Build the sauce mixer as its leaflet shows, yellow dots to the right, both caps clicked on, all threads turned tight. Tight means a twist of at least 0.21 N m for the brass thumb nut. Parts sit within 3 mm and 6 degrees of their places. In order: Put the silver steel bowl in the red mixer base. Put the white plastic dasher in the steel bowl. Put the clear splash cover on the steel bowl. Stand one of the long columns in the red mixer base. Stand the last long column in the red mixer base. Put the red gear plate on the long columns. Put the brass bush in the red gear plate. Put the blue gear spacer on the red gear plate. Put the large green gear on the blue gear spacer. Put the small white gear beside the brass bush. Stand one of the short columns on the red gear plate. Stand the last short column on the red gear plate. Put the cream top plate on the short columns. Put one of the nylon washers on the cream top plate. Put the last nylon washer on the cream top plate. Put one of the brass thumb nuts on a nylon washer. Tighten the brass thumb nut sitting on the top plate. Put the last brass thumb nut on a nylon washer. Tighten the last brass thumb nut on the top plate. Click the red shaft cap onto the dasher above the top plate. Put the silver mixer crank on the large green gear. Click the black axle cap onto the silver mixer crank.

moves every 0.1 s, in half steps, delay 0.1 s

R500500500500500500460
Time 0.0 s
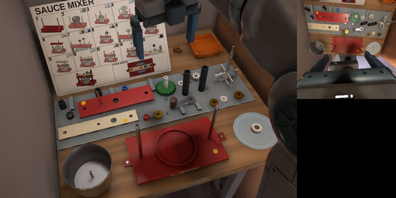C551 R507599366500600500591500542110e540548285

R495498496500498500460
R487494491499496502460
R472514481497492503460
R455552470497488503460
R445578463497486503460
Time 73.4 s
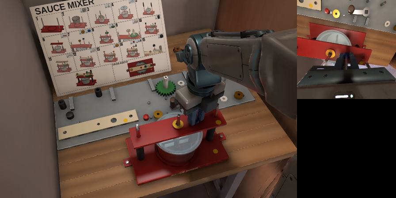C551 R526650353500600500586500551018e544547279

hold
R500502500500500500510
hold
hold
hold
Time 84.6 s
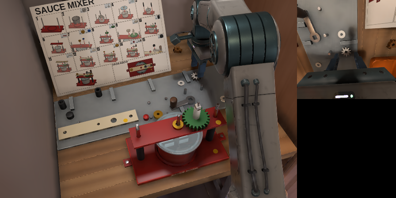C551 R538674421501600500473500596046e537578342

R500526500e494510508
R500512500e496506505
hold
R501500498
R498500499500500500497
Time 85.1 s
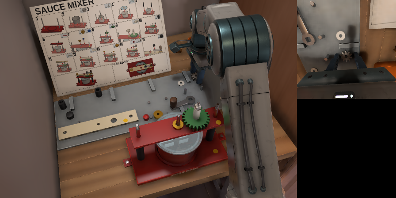C551 R538679421500600501473500596046e536579343

R500500500
hold
R500500500500500500497
hold
R500500500500500500497
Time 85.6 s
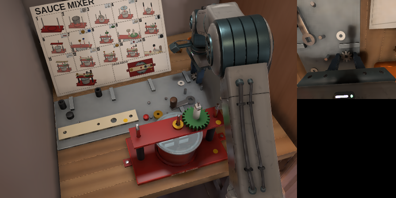C551 R538679421500600501473500596040e536579343

hold
R501498498500500500497
hold
R500500500500500500497
hold
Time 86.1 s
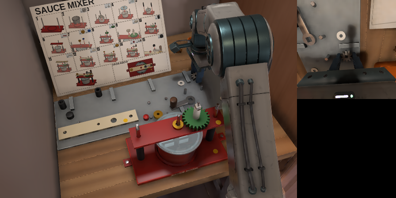C551 R538679421500600501473500596034e536579343

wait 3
R500476497500502500490
R496450489500506500490
R489434464500518500490
R481432436500530500500
R475432421500538500500
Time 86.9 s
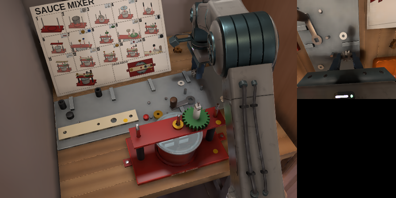C551 R536669415500600501483499598033e535570333

R475434415497542500500
R473438414497544500500
R473440414498544499500
R473442411498544499500
R473442411499546502500
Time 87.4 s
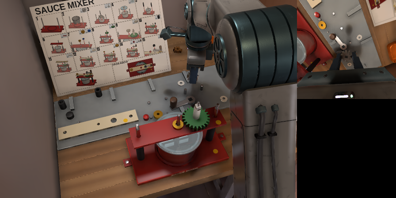C551 R529651393501600501522499598033e533556310

R473444411499546502500
R474444410498546499500
R473446409498546499500
R471446410497546500500
R471448410497546500500
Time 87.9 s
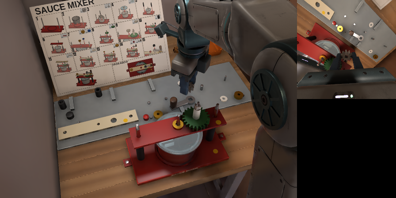C551 R521637368501600501561499579033e540548285

R473452414497544500500
R477466428500536500500
R486480449500526500500
R491492474497514500500
hold
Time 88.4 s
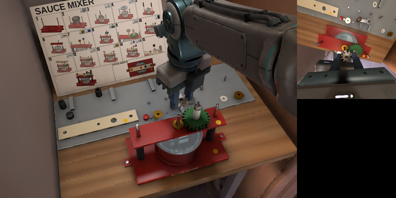C551 R515627350500600500583499556033e548547271

hold
hold
R480508493
R456520486
R442532485
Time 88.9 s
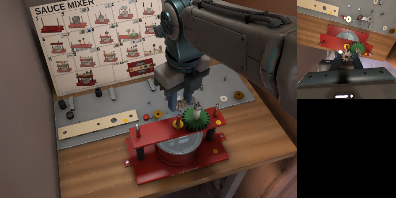C551 R514628349500600499584500555033e547547272

R442542485
R461554490
R484562494
R497560497502500501500
R498554499
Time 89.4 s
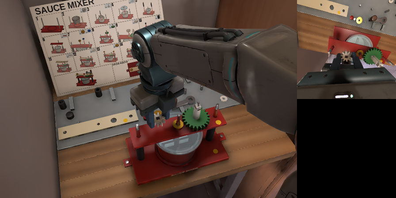C551 R502642346501600499583500555033e542547278

R500538500
R500522500
R500508500
R500502500
hold
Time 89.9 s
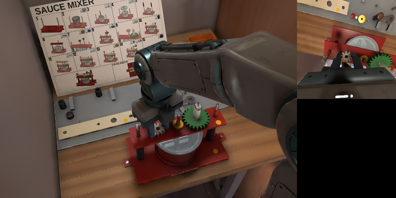C551 R502650346500600500583500555033e540547280

hold
R500500500500500500510
hold
hold
hold
R500498500500474500500
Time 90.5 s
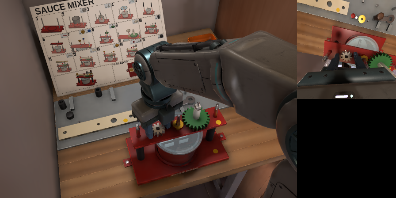C551 R502650346500600500584500555043e540547280

R500494500500430500500
R502490501500400500500
R502490501500390500500
R500492500500388500500
R498492499500388500500
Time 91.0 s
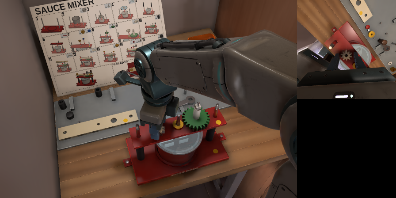C551 R502648346500600500513500599043e541547279

R500492500500414500500
R500496500500458500500
hold
hold
R500512500
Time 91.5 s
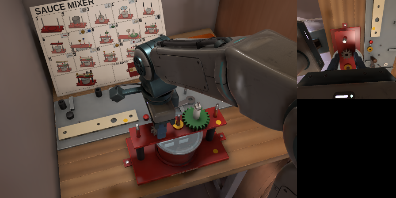C551 R502647346500600500473500596043e541547279

R502522501500500500497
R502516501
R500504500500500500497
hold
R500500500500500500497
